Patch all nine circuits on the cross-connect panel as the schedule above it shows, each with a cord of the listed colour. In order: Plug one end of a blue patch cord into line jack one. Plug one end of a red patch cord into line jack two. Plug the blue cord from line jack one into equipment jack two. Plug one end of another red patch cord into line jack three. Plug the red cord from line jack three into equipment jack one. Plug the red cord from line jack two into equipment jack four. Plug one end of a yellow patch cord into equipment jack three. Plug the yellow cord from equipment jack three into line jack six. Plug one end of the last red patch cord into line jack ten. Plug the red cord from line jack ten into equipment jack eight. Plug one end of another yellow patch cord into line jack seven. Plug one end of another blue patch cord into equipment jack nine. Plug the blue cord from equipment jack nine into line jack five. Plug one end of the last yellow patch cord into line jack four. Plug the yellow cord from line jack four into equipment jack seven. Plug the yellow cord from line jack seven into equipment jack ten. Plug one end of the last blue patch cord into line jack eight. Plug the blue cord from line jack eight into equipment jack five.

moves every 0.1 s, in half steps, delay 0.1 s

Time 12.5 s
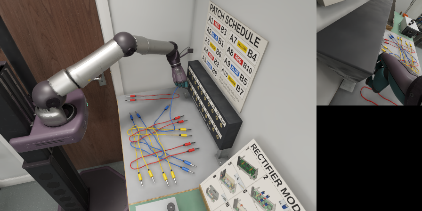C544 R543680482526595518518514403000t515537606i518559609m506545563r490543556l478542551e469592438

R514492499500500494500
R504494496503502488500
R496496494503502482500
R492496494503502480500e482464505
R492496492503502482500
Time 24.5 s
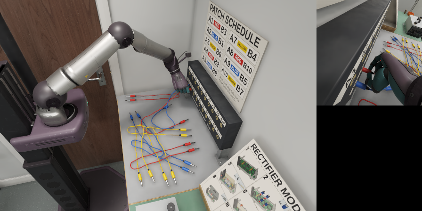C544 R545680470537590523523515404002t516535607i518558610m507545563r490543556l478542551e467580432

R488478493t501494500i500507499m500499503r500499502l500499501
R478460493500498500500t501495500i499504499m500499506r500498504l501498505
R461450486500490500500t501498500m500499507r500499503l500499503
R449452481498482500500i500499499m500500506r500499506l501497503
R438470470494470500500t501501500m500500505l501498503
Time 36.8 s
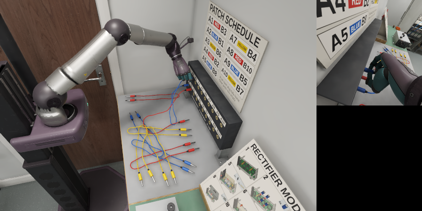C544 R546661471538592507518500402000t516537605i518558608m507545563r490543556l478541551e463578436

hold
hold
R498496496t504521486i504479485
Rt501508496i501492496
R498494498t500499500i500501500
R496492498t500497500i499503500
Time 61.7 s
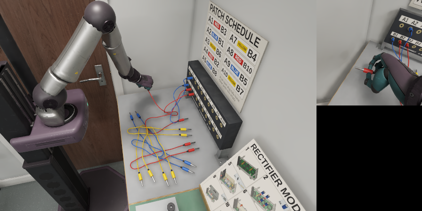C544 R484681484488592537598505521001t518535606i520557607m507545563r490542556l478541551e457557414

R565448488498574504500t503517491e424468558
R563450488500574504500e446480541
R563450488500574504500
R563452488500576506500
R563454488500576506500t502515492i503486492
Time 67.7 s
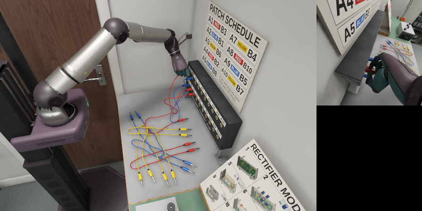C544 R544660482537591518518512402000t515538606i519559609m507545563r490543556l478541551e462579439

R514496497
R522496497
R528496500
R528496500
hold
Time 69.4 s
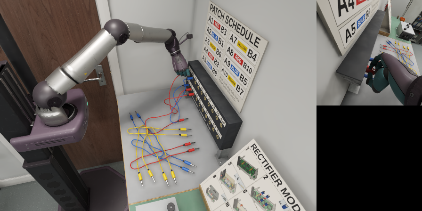C544 R545660482537591518517512402000t514537606i518559609m507545563r490543556l478541551e462580439

R490476499t500495499i499505499
R476460493t502493500i499505498m500499505r500500503l500499503
R463452480500498500500t502495501m500499506r500499504
R456458463t503498501i500500499m500500506r500498507l501498506
R453480441496496500500m500500506r500499504l501499503e468434468
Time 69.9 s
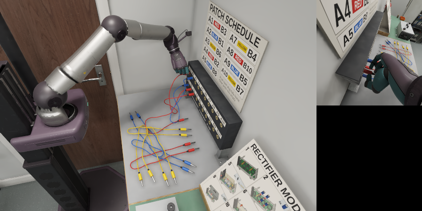C544 R542655482538590520518514403010t515530606i518565608m507544567r490542558l478541553e460574437

R451504419494496500500m500500505r500500504
R446532397492494500500r500500502l500500502
R443554382490492499500r500500502
R443570372490492499500r500500502
R446580371490492499500m499500501l501500502
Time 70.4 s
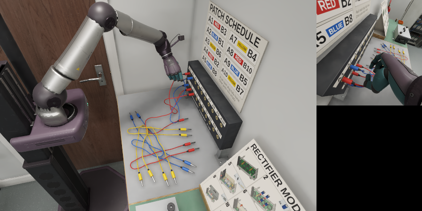C544 R532657465538591517522510403009t517530606i518564608m507544573r490541564l478539557e454561429

R449584377490492499500r500499501
R455586383490492499500r500499501
R466582404492494500500e510514509
R478580425492494500500
R497574454
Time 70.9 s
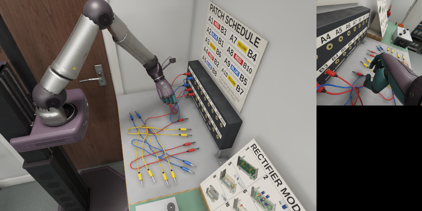C544 R523675440538592513527503404009t517530606i518564608m506544574r490540566l479539559e453558425

R511574479
R526580496
R534588506
R532584508
R526570506
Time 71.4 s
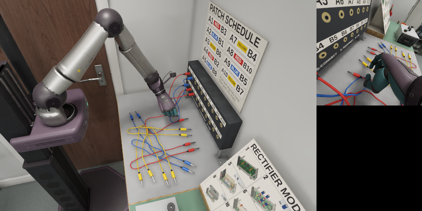C544 R526692436538592512529500404009t517530606i518564608m506544574r490540566l479539559e460569430

R516544503
hold
hold
hold
hold
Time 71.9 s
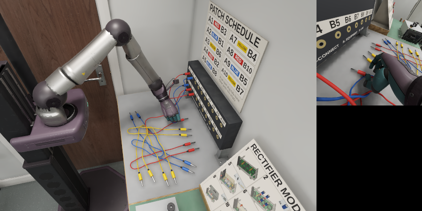C544 R530701437538592511529500404009t517530606i518564608m506544574r490540566l479539559e465577433

R508510500504500502500
R516522501506500502500
R524530503508500502500
R524534503508500502500
R520530503
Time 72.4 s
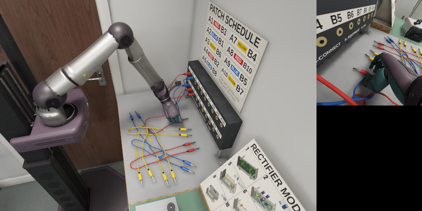C544 R533705437536592514529503404009t517530606i518564608m506544574r490540566l479539559e467580432

R512528503e510528509
R504522500e505522510
R500516500
R498510498
hold
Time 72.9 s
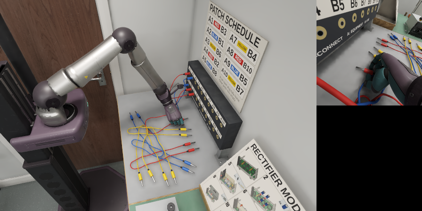C544 R535710438536592516529505404009t518530606i518564608m506544574r490540566l479539559e469585433

hold
Rt500505500i500495500
hold
hold
Rt500502500i501495500
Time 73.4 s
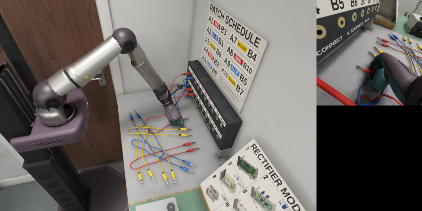C544 R535710438536592516529505404004t518534606i518561608m506544574r490540566l479539559e470586433

Rt500499499i501498499
Rt501507496i502491496m500500498r500501498l500500498
Rt501514493i502486492m501500497r500500497
Rt501512495i502489494r500500497l501500497
R498496496t500507497i498493497m500500497r500500497
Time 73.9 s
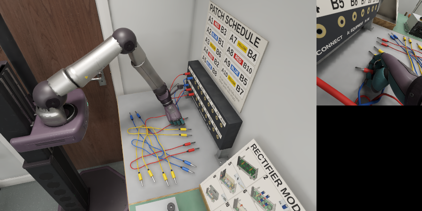C544 R535711438536592516529505404001t518534606i523557607m506544572r490540564l479539558e470586433

R490480493t501509495i496492496m500500497r500500497l501501498
R483458489t501511495i499490495m500500497r500500497l500500498
R471426486t501507497i501493497m500500497r500500497l500500498
R461402482m500500497l500500498
R453382479t501508496i501492496m500500497r500501497l500501498
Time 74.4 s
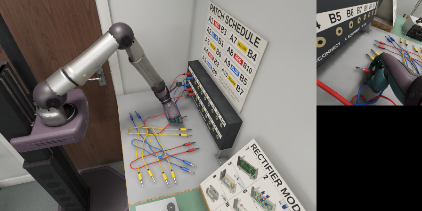C544 R532703437536592516529505404001t517535606i518558608m506544567r490540560l479540554e467580432

R451374477m500500497l500501498
R457376483t502509495i502490495e432402458
R469382490498502500500t502511494i502489494m500501498r500501499l500501499
R483394509496504502500t502513493i503488493l500501499
R500404528494508504500t502515492i503486492
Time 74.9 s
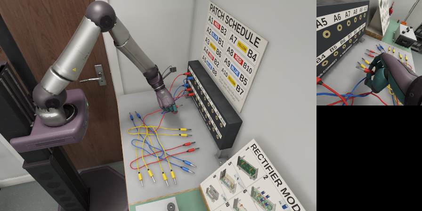C544 R524678434536592515528505404001t517535606i518557608m506544563r490541557l478541552e455559423

R517416545494510504500t502516491i501485491r499501499
R533428552494510504500t503517490i498485491
R549446549494508502500r500501499
R562464540496506502500
R565480526
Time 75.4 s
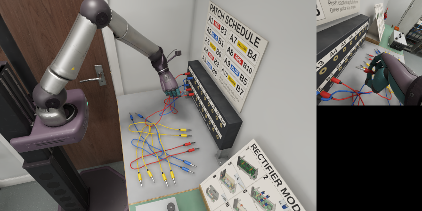C544 R529663443535593509522501403001t516535606i519557608m506545563r490542556l478542551e452556422

R559490516
R540494506
hold
R506498500
Rt504513494i502488493m500500499
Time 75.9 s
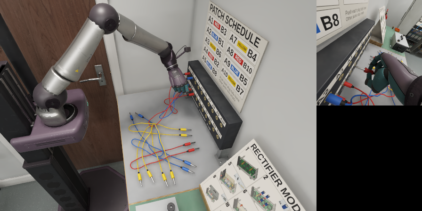C544 R539661446535593508521500402001t516535606i519557608m506545563r490543556l478542551e457561423

Rt503508497i501492496r499501499l500501499
Ri501493496
hold
hold
R504498498498506508500
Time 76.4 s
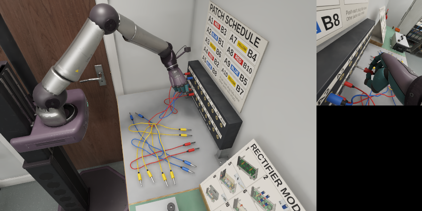C544 R539661446535593508521500402002t518535607i518557608m507545562r490543555l478543550e457561424

R508498500497510514500
R510500501497510514500
hold
hold
hold
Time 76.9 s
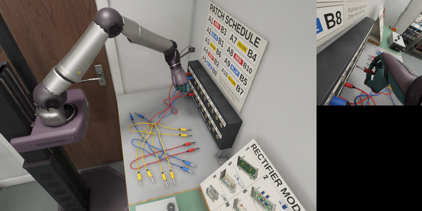C544 R540661447529596505516500401002t518535607i518557608m507545562r489543555l478543550e460565424

hold
hold
R506496498500496500500
R514494501500494500500
R518494501500494500500
R516496501
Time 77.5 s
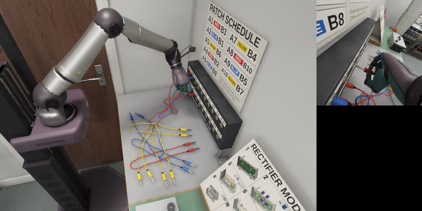C544 R542661447529596505518500402002t518535607i518558608m507545562r489543555l478543550e460565424

R514498501
R514496501
R518496501
R522496501
R516496501
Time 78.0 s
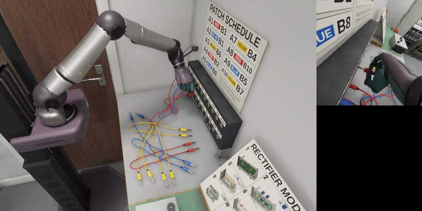C544 R545661448529596505519500402002t518535607i518558608m507545562r489543555l478543550e462567424

hold
Rt502509495i502492495r500500501l501499501
Rt502511494i502490494m500500501
R500498498t502512493i502488493
Rt502514492i502487492
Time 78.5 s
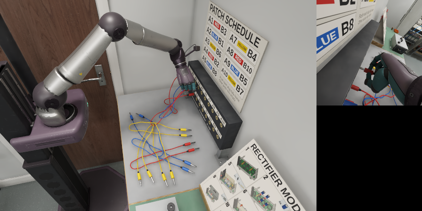C544 R547660448528596505519500402001t517535606i518557608m507545563r490543556l478542551e463569425

R502498498t503521487i504481487
R504498498t505528480i506475480
R510496503t504528479i504474478
R516496503t505528479
R522494503
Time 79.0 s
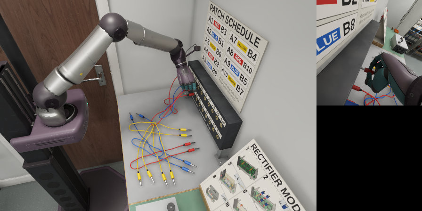C544 R548661449528596505519500402000t517536606i519558608m506545563r490543556l478542551e464569425

R526494504i507473478
R530492504
R532492504
R528492504e507518510
hold
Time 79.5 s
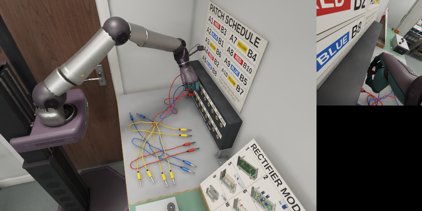C544 R551661449528596505519500402000t515537606i518558608m506545563r490543556l478542551e466573426

R516492501502498494500
R506496498503498488500
R500496496503498482500
R496498494505498480500
R496498494505498482500
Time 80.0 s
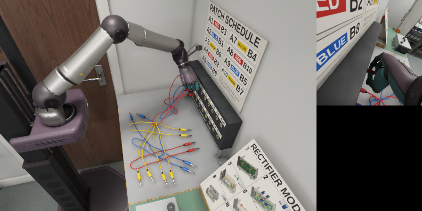C544 R552661450534594506519500402000t514537605i518559608m506545563r490543556l478542551e464572427

R496496494
hold
R498496496500500498500
hold
hold
hold
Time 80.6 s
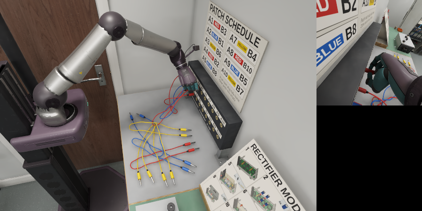C544 R552661450540591508520500402000t515537606i518558608m506545563r490543556l478542551e462569427

Rt504518489i504481488
Rt501503499i501496499
Rt500498500i500501500
Rt500496500i499504500
R500498498t500495501i499505499m500500502r500499501l500499501
Rt502495501i500505499m500499505r500500503l500500503
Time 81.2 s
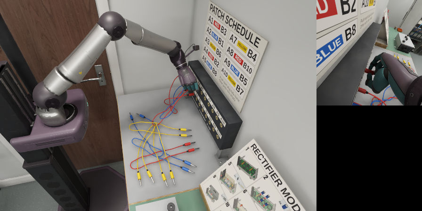C544 R552660449540591508520500402004t515534606i518560609m506545563r490543556l478542551e462569427

Rt502497500i500502499m500500506r500499504l500499503
Rt502500500m500500506r500499503l501498506
Rt501501499m500500506r500497504
Rr500498504l500500503
R494488498m500499503l500500502
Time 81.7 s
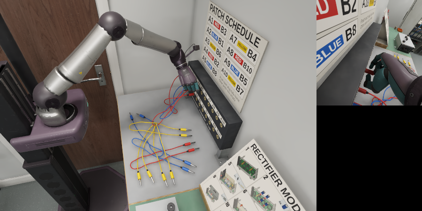C544 R552660449540591508520500402009t517530607i518564608m507544571r490541561l479539557e462569427

R482470495r500500502
R471454490500502500500r500500502
R457452481498504500500
R446468471498508500500
R432496458496512500500
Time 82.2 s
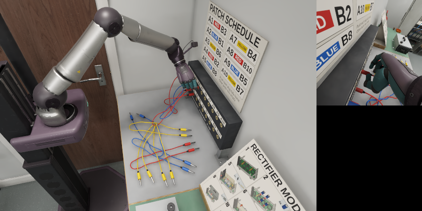C544 R548655448540591507519500402008t517531606i518564608m507543574r490540565l478539559e459564425

R419526443494516500500
R408556430490520501500
R404576424490524501500e489498515
R408588422490524503500
R422588429490522501500
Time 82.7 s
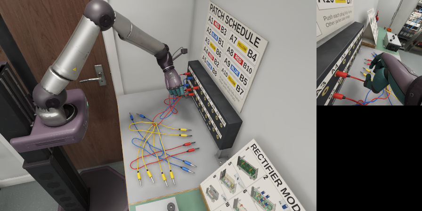C544 R532661437540591498508495400008t517531606i518564608m507543574r490540566l478539559e454558424

R445584443492518502500
R474582458494512502500
R504584472
R525592477
R537600482
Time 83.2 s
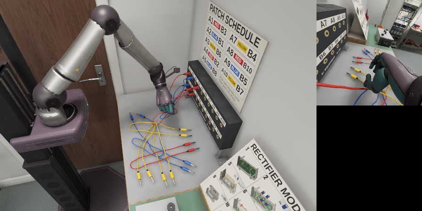C544 R522679425539591489496490401008t517531606i518564608m507543574r490540566l478539559e458565428

R541602484
R535590486
R527568490e529562514
R514538493
R506516494
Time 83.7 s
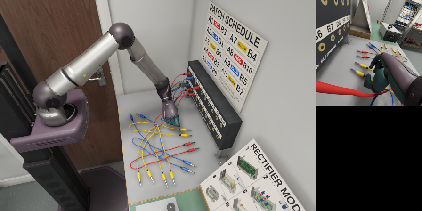C544 R530698422538592488496489401008t517531606i518564608m507543574r490540566l478539559e468581431

hold
hold
hold
R504508496500494496500
R510518495500488492500
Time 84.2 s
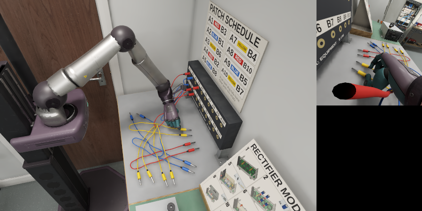C544 R531701422539591489496489401008t517531606i518564608m507543574r490540566l478539559e469583432

R514526493501484488500
R516530493501484488500
R514532495500488492500
R510534497502492496500
R506526502506496498500
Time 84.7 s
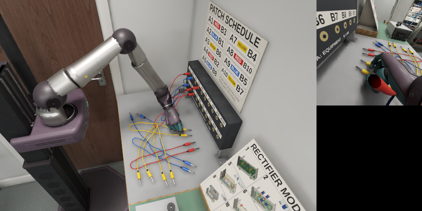C544 R535706421546589493505490401008t517531606i518564608m507543574r490540566l478539559e469587435

R505514510512498499500
R503504514516500501500
R501502514518500501500
R500504508
R500508504
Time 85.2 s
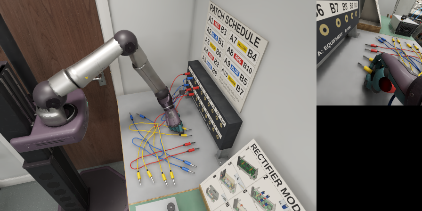C544 R536710424545589501506498400008t517531606i518564608m507543574r490540566l478539559e470588433

hold
hold
hold
R498500498i500499500
Rt501499501
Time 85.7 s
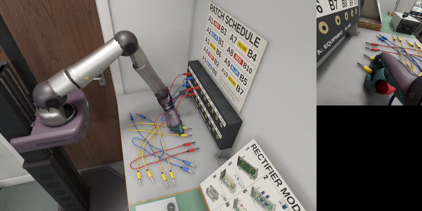C544 R536710425545589503506500400008t517531606i518564608m507543574r490540566l478539559e471588433

Rt500504501i500495501
Ri500495500
Rt500504500i501495500
Rt500501500
Rt500504497i501494497m500500499r500501499l501500499
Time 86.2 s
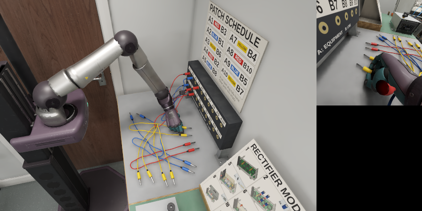C544 R536710425545589503506500400003t518533607i518560608m507543574r490540566l478539559e471588433

Rt501510494i502489493m500500497r500500497l501500497
R496496498t502515491i503485490
R486478497t501510495i502490495m500500497r500500497
R474452496t501505498i501493497m500500497r500500497l501501498
R460418498m500500497l501501498e462424494
